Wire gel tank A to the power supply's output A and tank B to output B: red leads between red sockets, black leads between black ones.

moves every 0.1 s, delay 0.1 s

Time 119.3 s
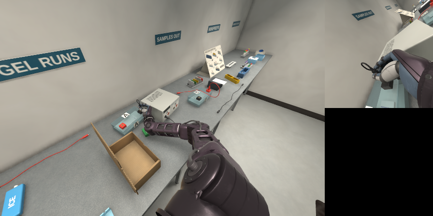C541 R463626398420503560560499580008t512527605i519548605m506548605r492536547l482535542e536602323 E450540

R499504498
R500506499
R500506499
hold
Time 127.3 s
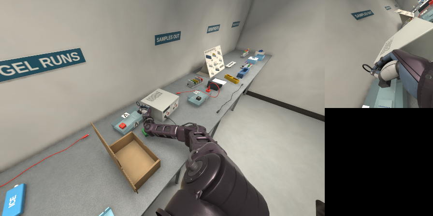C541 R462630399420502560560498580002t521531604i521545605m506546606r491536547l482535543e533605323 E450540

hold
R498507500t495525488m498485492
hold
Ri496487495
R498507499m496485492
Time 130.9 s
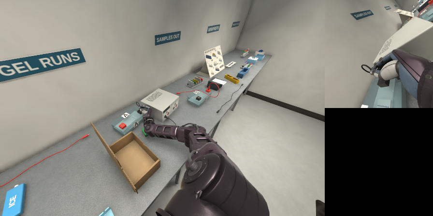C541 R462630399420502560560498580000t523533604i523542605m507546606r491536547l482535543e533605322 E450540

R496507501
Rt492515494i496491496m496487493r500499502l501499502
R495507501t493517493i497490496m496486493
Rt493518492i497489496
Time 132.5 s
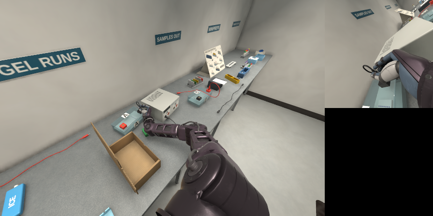C541 R462629399420503560560499580016t515525605i521552606m505555606r492535553l482533548e534603322 E450540

Rt499498500l500500501
Rt501501500r500499501l500500501
Rt501501500
hold
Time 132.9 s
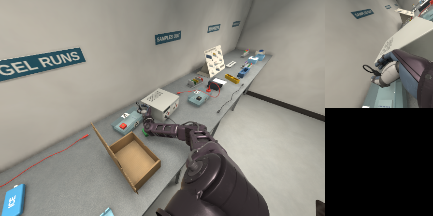C541 R462629399420503560560499580028t513519605i520559605m505560606r492534555l482532550e534603322 E450540

Rr500500501
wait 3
R505499495
R514498488
R526495479
R537490472
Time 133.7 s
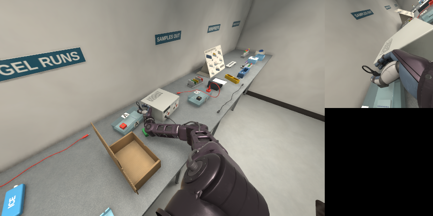C541 R464629397420503560560499580028t513519605i520559605m505560606r492534556l482532550e537603322 E450540

R543485467
R545483465
R535486472
R519492484
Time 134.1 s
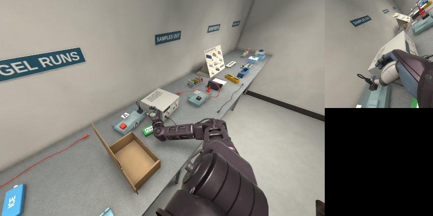C541 R479625386420504560560499580028t513519605i520559605m505560606r492534556l482532550e553594321 E450540

hold
hold
hold
hold
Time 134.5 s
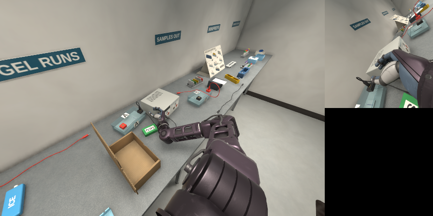C541 R484623382420503560560499580028t513519605i520559605m505560606r492534556l482532550e558590321 E450540

hold
R488503508t500504499i500498499m500498499
R476507517t501509498i500495499m500495498r500500498l500501499e478518503
R466509523t500503500i500498500m500498500r500499500l500501500
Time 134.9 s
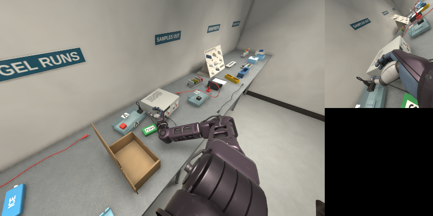C541 R482623384420503560560499580024t513521604i520558605m505558605r492534556l482533550e557591321 E450540

R466509523t500507499i500497500m500497500r500500499l500500499
R468509522500500500500t499496501i500502501m500502501r500500501l500500501
R471508520
R477505516
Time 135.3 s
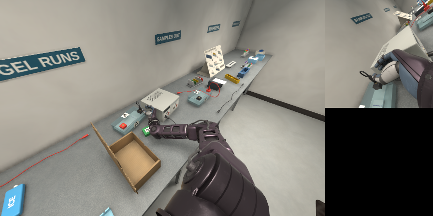C541 R469627393420503560560499580019t513524604i520556605m505557605r492534555l482533550e545599322 E450540

R483502511
R488500508
R489499507
hold
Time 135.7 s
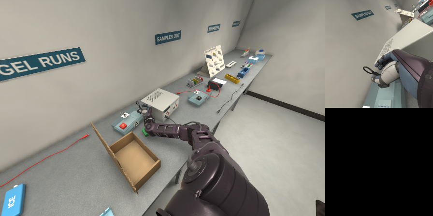C541 R463628398420503560560499580024t512521604i520558606m505558605r492534556l482533550e537603322 E450540

R496500501
R499500499
Rt500505500i500494500m500495500
hold
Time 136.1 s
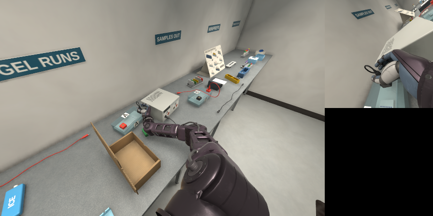C541 R462628399420503560560499580024t512521604i520557606m505558605r492534556l482533550e534604322 E450540

Rt500505500i500493499m500495500
Rt500504500i500493499m500495500
Rt500504500i500494500m500495500
Rt500504500i500496500m500495500
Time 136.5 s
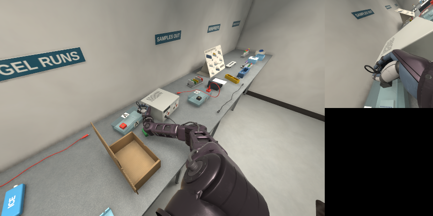C541 R462628399420503560560499580011t512527604i520549605m505552605r492534556l482533550e534604322 E450540

Rt500499500i500495500m500499500
Rt501508498i499496499m500496498
Rt502523491i498489495m499489494r500500498l501500498
Rt505535482i496484491m499483491
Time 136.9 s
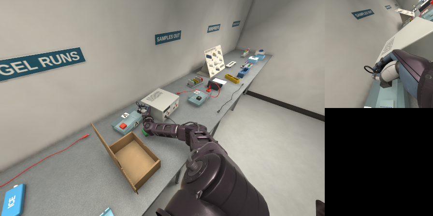C541 R462628399420503560560499580007t513527605i520545606m505549606r492534556l482533550e534604322 E450540

Rt505536479i496482490m499482490r500500497l501500498
Ri495484491l500500498
Ri496483491r500500498l500500498
Rt504534480r500500498l500500498
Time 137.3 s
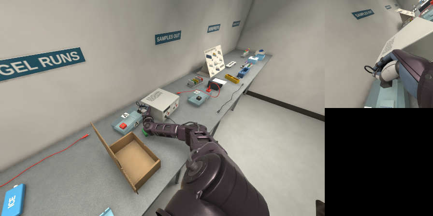C541 R462628399420503560560499580002t514531604i520544605m505547605r492534552l482533547e534604322 E450540

Rr500500498l500500498
hold
Ri496482491m499482490r500500498l500501498
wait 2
Rt503535480r500501498l500501499
